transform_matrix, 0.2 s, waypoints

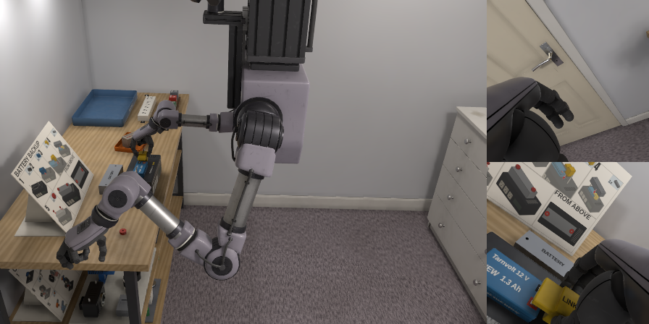R 480 -473 135, 0 0 -100, 100 -2 0, 28, tips 15 25 124, 22 68 126, 5 68 125, -12 43 56, -28 40 51. L 469 349 281, -1 0 -100, -96 -26 0, 60, tips 15 -9 124, 24 -84 125, 5 -84 125, -11 -40 66, -27 -37 59. Base. Camera 110 1257 1099, -3 -87 -50, -100 1 4
right matrix: 0.019 1.000 -0.001 0.480 1.000 -0.019 -0.001 -0.473 -0.001 -0.001 -1.000 0.135; gripper: 0.028; thumb: 0.015 0.025 0.124; index: 0.022 0.068 0.126; middle: 0.005 0.068 0.125; ring: -0.012 0.043 0.056; little: -0.028 0.040 0.051
left matrix: 0.263 -0.965 -0.005 0.469 -0.965 -0.263 0.002 0.349 -0.003 0.005 -1.000 0.281; gripper: 0.060; thumb: 0.015 -0.009 0.124; index: 0.024 -0.084 0.125; middle: 0.005 -0.084 0.125; ring: -0.011 -0.040 0.066; little: -0.027 -0.037 0.059
base: 0.000 0.000 0.000

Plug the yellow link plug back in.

right matrix: 0.019 1.000 0.000 0.479 1.000 -0.019 0.000 -0.472 0.000 0.000 -1.000 0.138; gripper: 0.013; thumb: 0.018 0.057 0.112; index: 0.021 0.051 0.121; middle: 0.005 0.052 0.118; ring: -0.012 0.042 0.056; little: -0.027 0.040 0.051
